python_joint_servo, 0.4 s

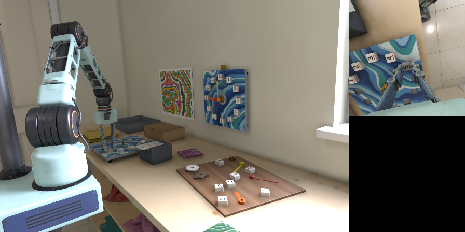R joints -65 39 -8 93 7 48 142, 306 458 56, 0 0 -100, -100 -3 0, 24. Torso joints 307. Base. Camera -50 -698 404, 54 82 -18, 83 -55 -7
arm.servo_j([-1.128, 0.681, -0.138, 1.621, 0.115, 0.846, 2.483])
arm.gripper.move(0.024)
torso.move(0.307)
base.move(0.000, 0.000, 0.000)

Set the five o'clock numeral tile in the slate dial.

arm.servo_j([-1.134, 0.675, -0.144, 1.624, 0.111, 0.853, 2.488])
arm.gripper.move(0.037)
